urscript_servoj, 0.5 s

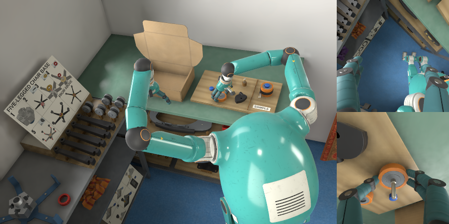R joints 119 51 -81 108 82 -78 -22, 524 -33 38, 24 8 -97, -28 96 1, 56, tips 0 -37 145, 12 36 146, -12 37 147. L joints 61 137 -4 107 -41 103 -64, 338 372 315, 0 0 -100, 0 -100 0, 126, tips 0 75 145, 12 -74 147, -12 -74 147. Torso joints 338. Base. Camera -724 489 1431, 66 -11 -74, -30 -95 -12
servoj([2.0847, 0.8935, -1.4094, 1.8765, 1.4276, -1.3638, -0.3846]) # right
rq_move(141) # right
set_thumb([0.000, -0.037, 0.145]) # right
set_index([0.012, 0.036, 0.146]) # right
set_middle([-0.012, 0.037, 0.147]) # right
servoj([1.0598, 2.3938, -0.0768, 1.8633, -0.7132, 1.7929, -1.1252]) # left
rq_move(0) # left
set_thumb([0.000, 0.075, 0.145]) # left
set_index([0.012, -0.074, 0.147]) # left
set_middle([-0.012, -0.074, 0.147]) # left
set_torso([0.338])
set_base([0.000, 0.000, 0.0000])

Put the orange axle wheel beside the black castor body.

servoj([2.0793, 0.8912, -1.4119, 1.8757, 1.4215, -1.3600, -0.3834]) # right
rq_move(117) # right
set_thumb([0.000, -0.045, 0.145]) # right
set_index([0.012, 0.043, 0.147]) # right
set_middle([-0.012, 0.044, 0.147]) # right
set_base([0.000, 0.000, -0.0004])
